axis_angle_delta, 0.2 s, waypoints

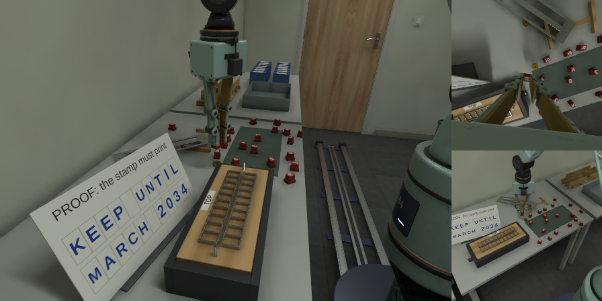R 677 83 117, 0 -1 -100, -47 -88 1, 18. Base. Camera 511 770 413, 18 -88 -43, -98 -22 3

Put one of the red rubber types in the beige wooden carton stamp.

position: -1.8 3.2 0.5; rotation: 0.03 0.02 -1.00 16.7; gripper: 0.9
